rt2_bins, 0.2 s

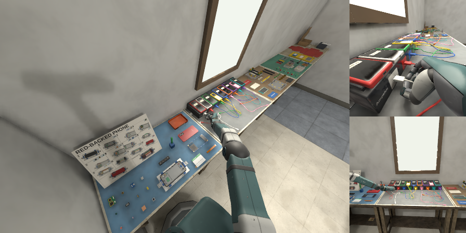R 642 590 17, 2 73 -68, 100 -1 2, 0, tips 18 35 106, 19 57 107, 6 44 73. Base. Head 52 50. Camera -13 234 825, 40 51 -77, 79 -62 0

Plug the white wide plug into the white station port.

0 128 129 128 128 128 128 253 128 128 129 128 130 129 128 128 129 128 128 128 128 128
